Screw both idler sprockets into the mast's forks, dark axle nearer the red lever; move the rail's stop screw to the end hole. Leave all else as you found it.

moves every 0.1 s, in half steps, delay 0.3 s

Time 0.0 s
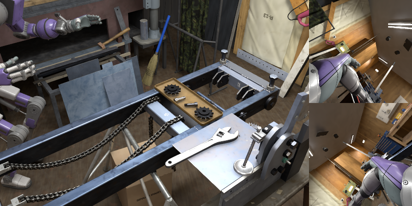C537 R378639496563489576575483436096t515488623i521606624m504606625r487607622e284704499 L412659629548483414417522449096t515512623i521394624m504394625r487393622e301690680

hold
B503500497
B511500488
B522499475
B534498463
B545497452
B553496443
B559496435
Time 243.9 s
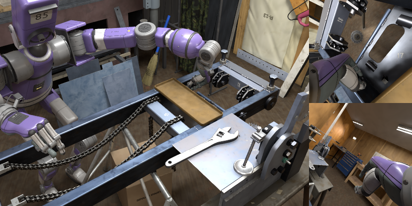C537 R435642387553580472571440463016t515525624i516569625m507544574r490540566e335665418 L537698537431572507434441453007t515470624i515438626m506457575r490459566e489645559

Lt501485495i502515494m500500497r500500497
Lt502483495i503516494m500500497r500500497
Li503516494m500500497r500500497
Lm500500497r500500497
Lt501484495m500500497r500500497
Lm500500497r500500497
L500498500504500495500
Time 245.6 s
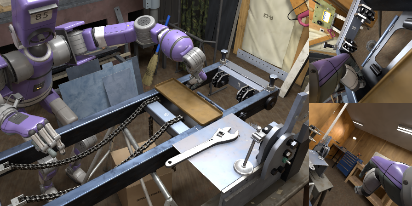C537 R436642387553580472571440463016t515525624i516569625m507544574r490540566e335665418 L537698536459587526420479444004t515467624i516440625m507456563r490458556e488641567

hold
L501498496
hold
hold
hold
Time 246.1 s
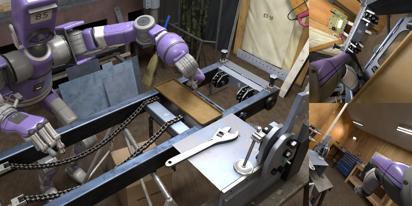C537 R435642387553580472571440463016t515525624i516569625m507544574r490540566e335665418 L537698536470589534419495442004t514467624i516440625m507456563r490458556e488641566

L501500498496500505500
L502500501492500510500
L502498501492502512500
L500498500493500508500
L500500500496500505500
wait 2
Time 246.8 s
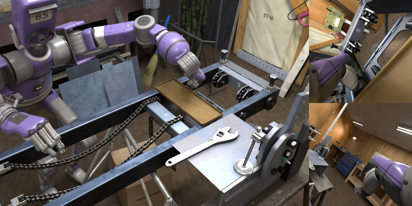C537 R435642387553580472571440463016t515525624i516569625m507544574r490540566e335665418 L537698536466589531419489443004t515467624i516440625m507456563r490458556e488641567

Lt502488497i501512496m500499500r500499500
Lt501496499i501504499r500499500
Lt500501500i500499500m500501500r500501500
Lt500501500m500501500r500501500
Lt500502500i500499500
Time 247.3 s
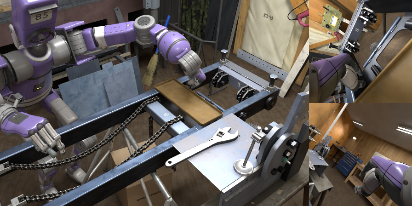C537 R436642387553580472571440463016t515525624i516569625m507544574r490540566e335665418 L537698536464588530419486443005t515467624i516440625m507456563r490457556e488641567

Lt500502500i500498500
Lt500504500i500497500
Lt500502500
Li499498500m500500504r500501504
Lt500501500m500500506r500501505
Li499499500m500500506r500502506
Lr500501506
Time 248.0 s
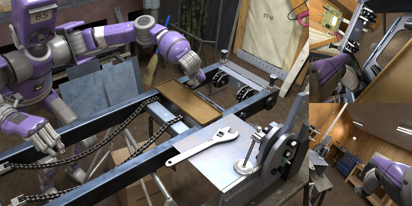C537 R435642387553580472571440463016t515525624i516569625m507544574r490540566e335665418 L537698536464588530419486443011t515472624i516435626m507456563r490458556e488641567

L500500500497500501500m500500502
L501500503492500510500m499500502r500500503
L503500503487500519500
L505502504481500525500m500500502
L506502502478500529500m500500502
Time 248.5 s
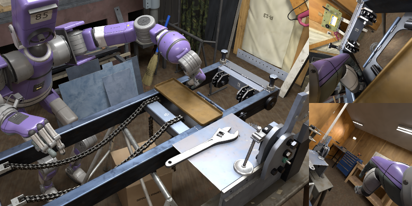C537 R435642387553580472571440463016t515525624i516569625m507544574r490540566e335665418 L537698536463588529419485443013t515473624i515434626m507457570r490460565e488641567

L505502504479500531500m500500502
L505502504480500529500m500500502
L503504503481500527500
L503502503484500522500
L502502501489500513500m500499501
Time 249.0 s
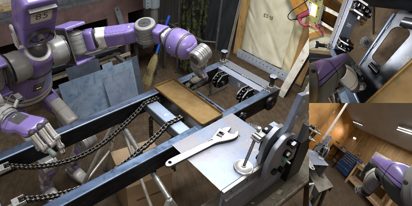C537 R435642387553580472571440463016t515525624i516569625m507544574r490540566e335665418 L537698537444581515426458448012t515473624i515433626m506457573r490460566e489643565

hold
hold
hold
Lt501496500i501506500
hold
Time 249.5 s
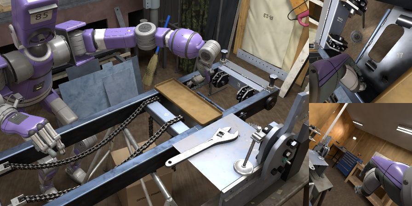C537 R436642387553580472571440463016t515525624i516569625m507544574r490540566e335665418 L537698537431572506434441454013t515473624i515434626m507456574r490460566e489646560

Lt500496500i500507499
Lt500496500i501507499
Lt500499500i500504499
Lt501492498i502509497m500500498r500500499
Lt501486495i502515494m500500497r500500497
Lt501484494i503517493m500500497
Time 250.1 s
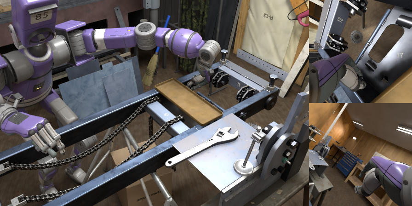C537 R436642387553580472571440463016t515525624i516569625m507544574r490540566e335665418 L537698537431572506434441454006t515469625i516440626m506456575r490460566e489646560

Lt501483495i503517494m500500497r500500497
Lt501484495m500500497r500500497
Lm500500497
Lm500500497r500500497
L501498498506500496500
L499496497512500483500m500500497r500499497
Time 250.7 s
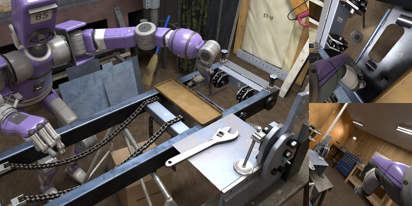C537 R435642387553580472571440463016t515525624i516569625m507544574r490540566e335665418 L537698537431572506434441454004t515468624i516441625m507456570r490460561e489646560

L497496497517500474500
L495494496521500469500t502484495m500500497r500499498
L495496496523500468500e499480516
L495496496523500468500m500499498r500499499
L496496494521500469500
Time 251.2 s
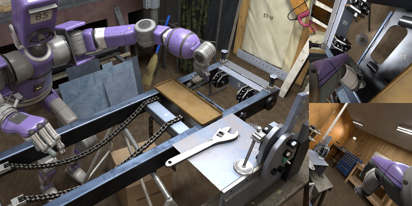C537 R436642387553580472571440463016t515525624i516569625m507544574r490540566e335665418 L537698537441580513427455449004t515468624i516441626m507456566r490459557e489644564

L497498495520500471500
L498498493516500476500t502485495m500500499r499499499
L500498494511500485500
L502498494506500494500
hold
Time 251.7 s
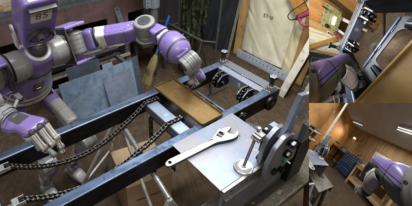C537 R435642387553580472571440463016t515525624i516569625m507544574r490540566e335665418 L537698536466589531419488443005t515467624i516441626m507455563r490458556e488640567

hold
L501498496
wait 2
L501498498496502505500
L502498501493502508500
L502498501492500510500
L500498500493500508500
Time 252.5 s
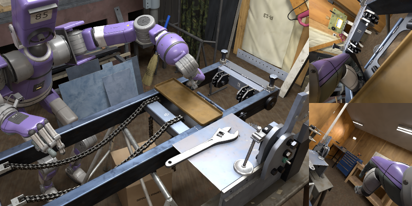C537 R435642387553580472571440463016t515525624i516569625m507544574r490540566e335665418 L537698536470589534419494442005t514467624i516441626m507455563r489457555e488640566

L500498500496500505500
hold
L501498498499500502500
hold
Lt503485495
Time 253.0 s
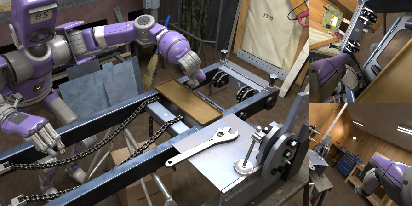C537 R436642387553580472571440463016t515525624i516569625m507544574r490540566e335665418 L537698536464588530419487443005t515467624i516441626m507455563r489457555e488640567

Lt502488496i501513495
Lt501496499i501505499
Lt500501500i500499500
Lt500501500
Lt500502500i500499500
Lt500502500i500499500
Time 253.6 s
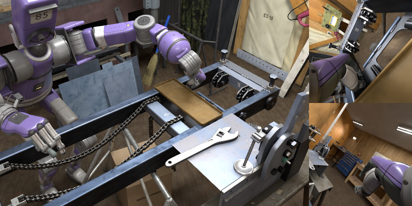C537 R436642387553580472571440463016t515525624i516569625m507544574r490540566e335665418 L537698536464588530419486443005t515468624i516440626m507455563r489457555e488640567

Lt500504500i500495499m500500502r500501502
Li499494499r500501505
Lt500502500i499496499m500501507r501503506
Li499499500m500500506r501502507
Lm500501504
Lm499500502r500500504
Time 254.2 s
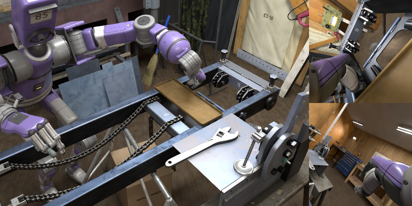C537 R435642387553580472571440463016t515525624i516569625m507544574r490540566e335665418 L537697536464588530419486443013t515472624i516434625m507455564r489458557e488640567

L499500502499500502500i500501500m499500502
L501500503493500508500
L503502503486500518500m500500502
L505502504481500525500m500500502
L505502504480500529500m500500502
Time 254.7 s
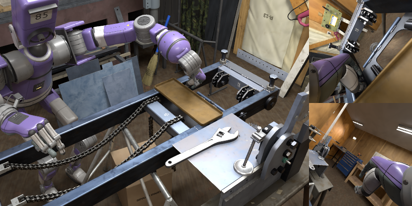C537 R435642387553580472571440463016t515525624i516569625m507544574r490540566e335665418 L537698536463588530419485443014t515473624i515433625m506456570r490460565e488640567

L505502504479500531500m500500502
L505504504479500531500
L504504501481500527500
L502502501482500524500m500500501
L502502501489500513500
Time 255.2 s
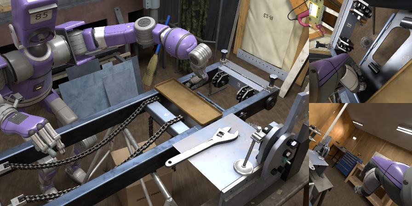C537 R435642387553580472571440463016t515525624i516569625m507544574r490540566e335665418 L537698537444581515426459448013t515473624i515433625m506456573r490460566e489643565

hold
hold
hold
Lt500496500i500505500
hold
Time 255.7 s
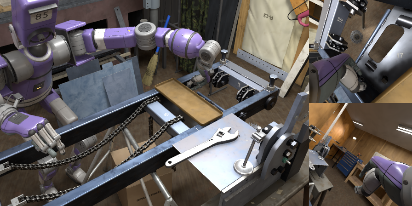C537 R435642387553580472571440463016t515525624i516569625m507544574r490540566e335665418 L537698537431572506434441454013t515473624i515433625m506457574r490460566e489646560

Li500505500
Lt500497500i501505500
Lt500497500i501505500
Lt500501500i500502500
Lt501495499i501506498m500500499
Lt501488496i502512495m500500497r500500497
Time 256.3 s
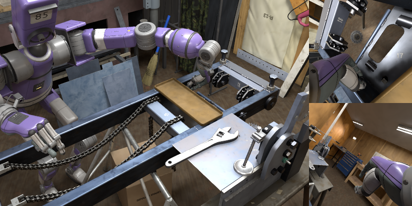C537 R435642387553580472571440463016t515525624i516569625m507544574r490540566e335665418 L537698537431572506434441454007t515469624i516439626m506456574r490460566e489646560

Lt502483495i503516494
Lm500500497r500500497
L500498500t501484495i502516494m500500497r500500497
Lm500500497
Lm500500497r500500497
Lm500500497r500499497
L500498500504500495500
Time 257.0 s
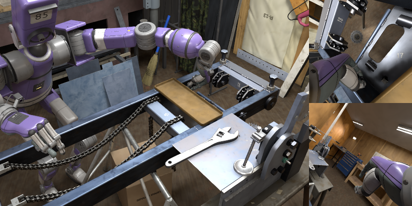C537 R435642387553580472571440463016t515525624i516569625m507544574r490540566e335665418 L537698537431572506434441454004t516468624i516441625m506456570r490460562e489646560

L498496499511500485500m500500497r500499498
L497496497519500475500
L495496496523500469500m500500497r500499498
L495496496521500467500
L495496496521500469500
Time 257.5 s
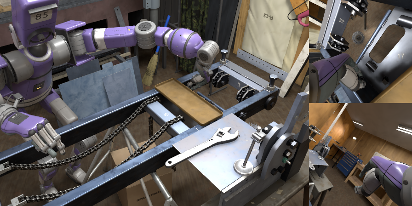C537 R436642387553580472571440463016t515525624i516569625m507544574r490540566e335665418 L537698537435575509431446451004t515468624i516441625m506456566r490459558e489644562

L495496496523500469500e497482503
L496496494522500471500
L498498493516500476500
L500498494509500484500
L500498494504500493500
